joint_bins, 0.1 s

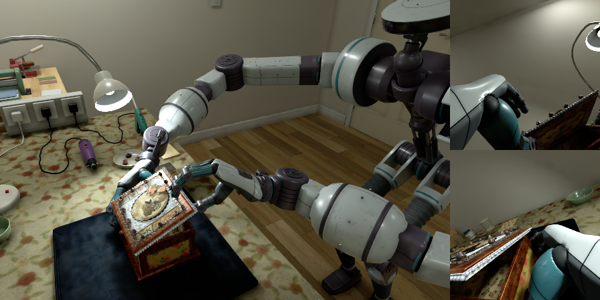R joints -60 133 77 76 153 -21 2, 941 -160 58, -3 86 -51, 100 1 -5, 119, tips 22 -22 147, 30 137 149, 6 135 151. L joints 103 38 -81 111 -29 -56 95, 880 -12 191, 86 -23 -46, -44 12 -89, 51, tips 22 -22 153, 30 -93 154, 6 -94 154. Torso joints 283. Camera 1104 535 651, -45 -75 -49, -86 50 2

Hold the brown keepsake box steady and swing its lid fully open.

128 128 128 128 128 128 128 255 128 128 128 128 128 128 128 128 128 138 124 128 122 149 126 119 107 128 128 128 128 128 128 128 128 128 127
